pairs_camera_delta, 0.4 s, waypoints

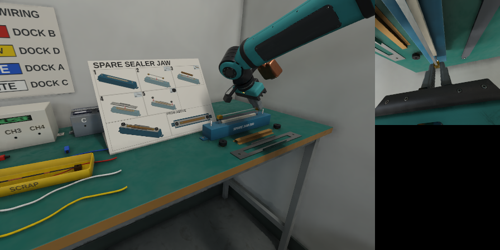R 286 -78 710, 58 57 58, -49 -32 81, 13. Camera 278, -1 -93 -37

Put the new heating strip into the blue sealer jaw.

position x=+0 y=+9 z=+3 rotation rx=+0.0 ry=-0.1 rz=+0.1 grip=-13
